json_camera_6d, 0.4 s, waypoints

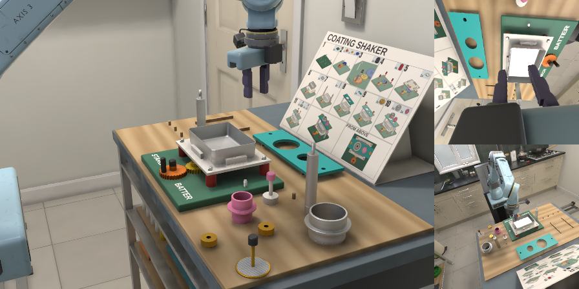R 93 -118 1032, 4 92 38, -77 27 -57, 34. Camera 1367, -2 -93 -38
{"arm": {"position": [0.093, -0.118, 1.032], "rotation": [0.633, 0.275, -0.724, -0.774, 0.267, -0.574], "gripper": 0.034}}

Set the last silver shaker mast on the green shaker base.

{"arm": {"position": [0.129, -0.087, 0.981], "rotation": [0.994, 0.013, -0.111, -0.107, 0.382, -0.918], "gripper": 0.034}}
